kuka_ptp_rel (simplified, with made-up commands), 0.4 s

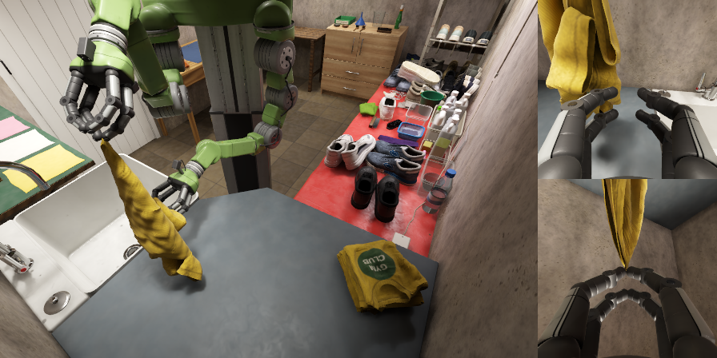R joints -18 48 56 53 118 132 48, 693 -65 1393, 81 2 -59, -2 100 0, 0, tips 18 -9 146, 18 7 145, -18 6 144, -18 -5 144. L joints -38 -12 33 93 -15 -43 125, 589 -111 1046, 91 -37 -17, -38 -93 0, 26, tips 18 21 147, 18 -21 146, -18 -21 147, -18 21 146. Torso joints 723. Base. Camera 1040 265 1621, -72 -9 -69, -8 100 -5

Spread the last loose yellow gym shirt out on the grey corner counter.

L: PTP_REL {A1 -1.94, A2 5.86, A3 -1.95, A4 -4.23, A5 -8.81, A6 -3.53, A7 10.06}
L: GRIP(26.4)
L: SET_ring({ring_x 0.0, ring_y 1.1, ring_z -0.1})
